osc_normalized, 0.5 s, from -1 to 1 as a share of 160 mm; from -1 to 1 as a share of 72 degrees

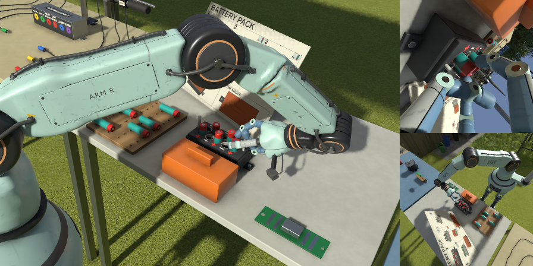R 470 -191 70, -5 84 -54, -17 53 83, 33, tips 0 28 103, 20 11 146, -20 11 146. Base. Camera -210 -535 662, 66 45 -60, 60 -80 6

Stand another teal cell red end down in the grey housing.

[0.093, 0.540, 0.242, -0.351, 0.240, 0.088, 0.53, 0.000, 0.000, 0.000, 0.000, 0.000, 0.000, 0.000, 0.000, 0.000, 0.000, 0.000, 0.000]
